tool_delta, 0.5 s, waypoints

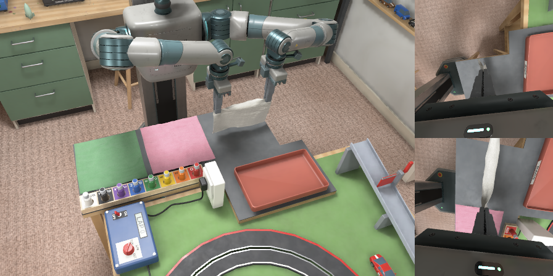R 51 972 1014, 0 100 0, 32 0 -95, 2. L 252 972 1082, -1 100 1, 33 1 -94, 2. Camera 1130, 1 75 66, 100 -1 0

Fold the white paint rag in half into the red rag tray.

R503509481500500500498 L503509480500500500499
